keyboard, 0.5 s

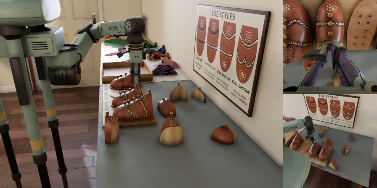R -31 373 1056, 0 100 0, -14 0 99, 9. Base. Camera 1312, -1 39 92, 100 1 0

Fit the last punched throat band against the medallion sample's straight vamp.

> a3 f8 s1 q1 x9
